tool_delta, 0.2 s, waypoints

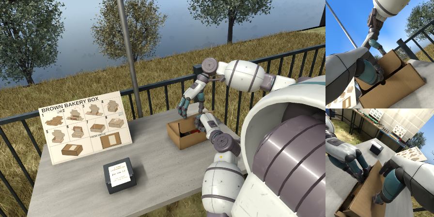R 101 570 934, -6 100 -6, -89 -8 -45, 80, tips 20 8 153, 29 109 155, 6 108 154. L 130 612 867, -32 64 70, 17 76 -63, 0, tips 21 -49 153, 30 -64 155, 6 -60 152. Base. Camera 722, -5 49 87, 99 10 0

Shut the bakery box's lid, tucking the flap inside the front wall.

R505499515502499501501t503500500i500499500m500499500 L501505500500500500501t500498499i500502499m500497501 B500500500
